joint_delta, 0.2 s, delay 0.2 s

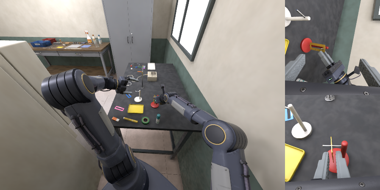R joints -38 72 14 54 -22 27 -9, 555 339 106, 34 63 -70, 88 -48 -1, 12. L joints 64 3 8 101 60 63 -28, 424 468 246, 83 -34 -45, 38 -26 89, 105. Torso joints 491. Camera 37 57 663, 57 48 -66, 64 -77 0

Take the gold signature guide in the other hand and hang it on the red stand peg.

R500430501553505518509540
